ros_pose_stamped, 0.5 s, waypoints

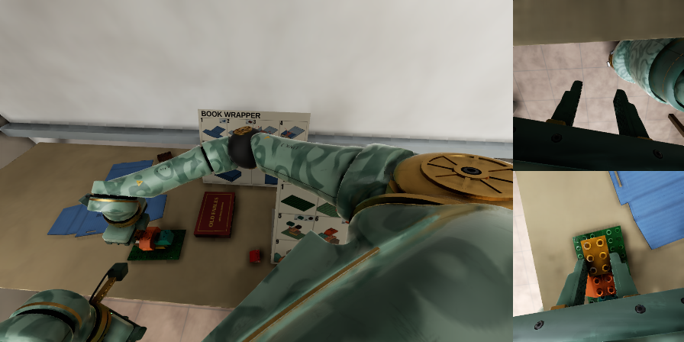R 510 88 101, 23 25 -94, 76 -66 1, 31. L 306 163 84, 0 0 -100, -88 -48 0, 42. Base. Head -41 49. Camera 130 -52 593, 50 -44 -75, -66 -75 0
right_pose: {position: {x: 0.5100, y: 0.0882, z: 0.1007}, orientation: {x: -0.896, y: -0.410, z: -0.157, w: 0.067}}
right_gripper: {position: 0.0306}
left_pose: {position: {x: 0.3055, y: 0.1631, z: 0.0844}, orientation: {x: 0.861, y: -0.508, z: -0.002, w: 0.000}}
left_gripper: {position: 0.0423}
base: {forward: 0.0000, left: 0.0000, turn_left: 0.000}
head: {pan: -0.720, tilt: 0.849}

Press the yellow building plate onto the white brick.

right_pose: {position: {x: 0.5098, y: 0.0887, z: 0.1002}, orientation: {x: -0.897, y: -0.409, z: -0.150, w: 0.068}}
right_gripper: {position: 0.0416}
left_pose: {position: {x: 0.3067, y: 0.1633, z: 0.0841}, orientation: {x: 0.861, y: -0.508, z: -0.002, w: 0.001}}
base: {forward: 0.0000, left: 0.0001, turn_left: 0.000}
